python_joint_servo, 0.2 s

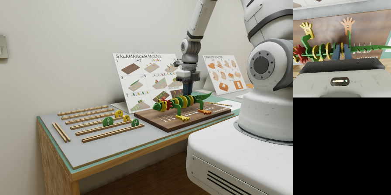R joints 23 26 122 0 31 -21, 463 -168 88, 0 0 -100, -3 -100 0, 13. Torso joints 546. Base. Camera -97 521 293, 76 -61 -24, -62 -78 2
arm.servo_j([0.396, 0.459, 2.134, 0.001, 0.547, -0.367])
arm.gripper.move(0.013)
torso.move(0.546)
base.move(0.000, 0.000, 0.000)

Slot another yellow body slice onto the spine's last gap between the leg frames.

arm.gripper.move(0.014)
